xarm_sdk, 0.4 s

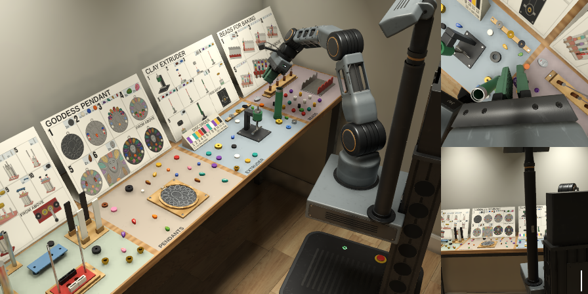R 507 -273 926, 45 34 -82, 62 -79 1, 12. Base. Camera -146 1538 1879, 36 -75 -56, -90 -43 0
arm.set_servo_cartesian([507.2, -273.5, 925.5, 179.6, -34.4, 38.2])
arm.set_gripper_position(105)
base.move(0.0, 0.0, 0.0)

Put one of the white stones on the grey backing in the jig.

arm.set_servo_cartesian([479.6, -228.8, 969.5, 179.7, -34.5, 38.9])
arm.set_gripper_position(91)
base.move(0.1, 0.0, 0.0)
